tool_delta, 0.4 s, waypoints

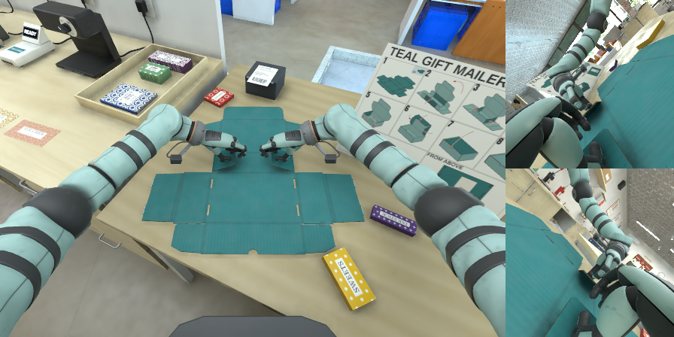R 50 514 422, -40 92 0, -92 -40 -1, 11, tips 14 23 89, 14 57 90, 5 37 57. L -48 514 422, 40 92 0, -92 40 0, 10, tips 14 -23 89, 14 -56 91, 5 -36 60. Base. Head 0 45. Camera 545, 0 80 60, 100 0 0

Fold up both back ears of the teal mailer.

R499499503500501500506t500494502i499503501m500500505 L499501503499501500511t500510502i500496501m500499502 B500500500
